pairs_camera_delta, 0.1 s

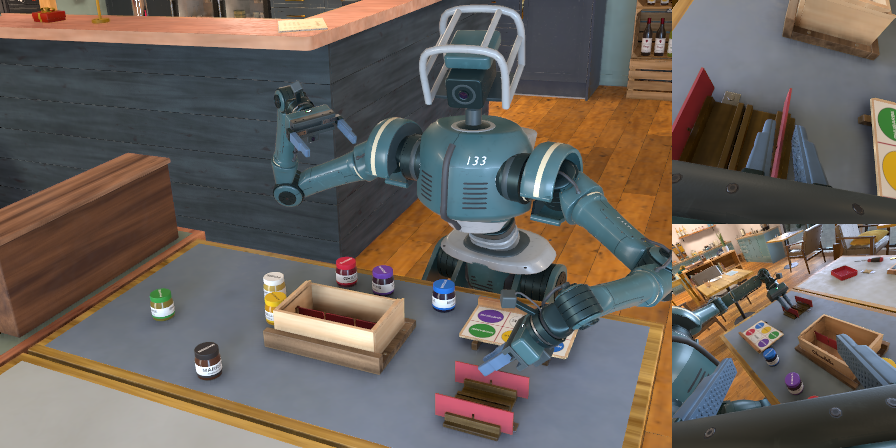R -15 -183 1701, 48 61 -63, -88 29 -38, 110. L 275 252 1336, -58 56 59, 45 -38 81, 20. Base. Camera 840, -5 -92 -40

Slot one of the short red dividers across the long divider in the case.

R: position x=+0 y=+0 z=+0 | L: position x=-17 y=+10 z=+14 | base forward=+0 left=+0 turn_left=+0.0
